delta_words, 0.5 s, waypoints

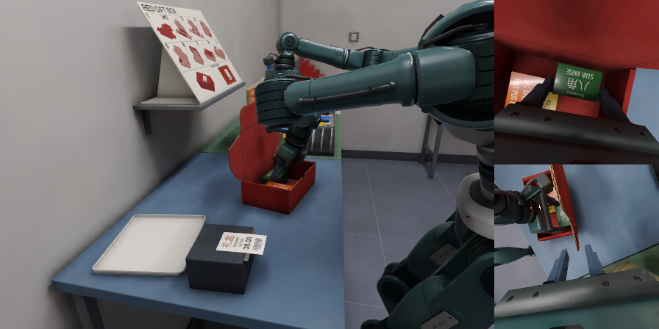R 95 228 1034, -16 94 -30, -87 1 49, 32. L 82 409 899, -36 91 20, 49 0 87, 86. Base. Camera 453, -2 38 92, 100 4 0

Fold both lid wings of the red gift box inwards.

R right 0 L up 78 near 19 cw 1 close 46
